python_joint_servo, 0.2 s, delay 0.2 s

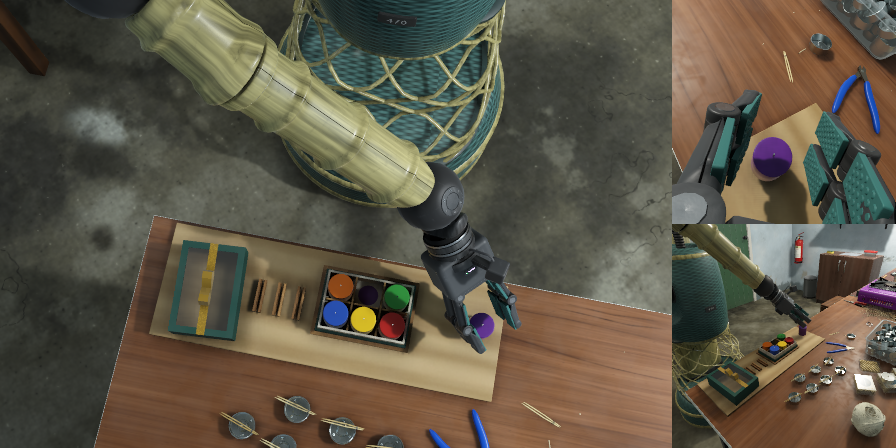R joints 138 9 49 123 44 27 107, 650 193 89, 54 51 -67, 69 -73 0, 49. Torso joints 399. Camera 823 3 1236, -24 -4 -97, -16 99 0
arm.servo_j([2.400, 0.153, 0.850, 2.140, 0.775, 0.476, 1.874])
arm.gripper.move(0.049)
torso.move(0.399)

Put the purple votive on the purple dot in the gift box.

arm.servo_j([2.349, 0.159, 0.862, 2.140, 0.731, 0.512, 1.890])
